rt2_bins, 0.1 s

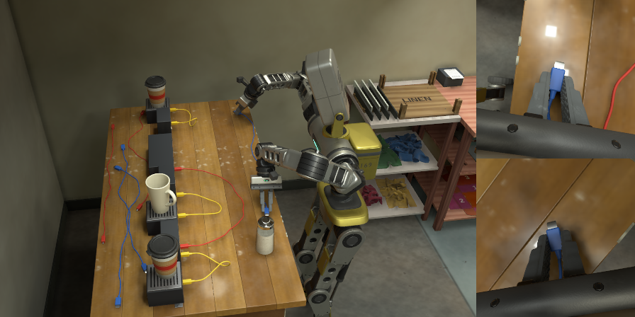R 352 -443 1124, 38 -32 -87, -64 -77 0, 15. L 345 212 1123, 4 50 -87, 100 -8 0, 15. Base. Camera 642 1544 2411, -11 -78 -61, -99 14 0

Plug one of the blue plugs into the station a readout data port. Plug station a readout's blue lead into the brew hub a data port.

0 134 137 134 126 127 133 255 136 132 134 128 128 118 255 128 128 128
